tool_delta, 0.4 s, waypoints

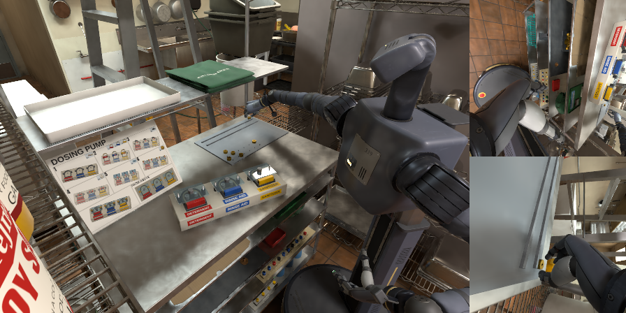R 82 739 1565, -20 76 61, -95 0 -31, 15, tips 15 25 125, 15 68 126, 6 44 74, -10 40 66, -21 39 60. L 334 719 492, -4 5 100, 51 -86 7, 96, tips 15 12 123, 21 -106 124, 4 -106 125, -13 -107 122, -28 -104 102. Base. Camera 771, -1 56 83, 100 1 0

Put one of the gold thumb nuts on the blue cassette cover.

R506500506500500500501t500501500i500500500m500500500r500500501l501500500 L500500500 B500500500
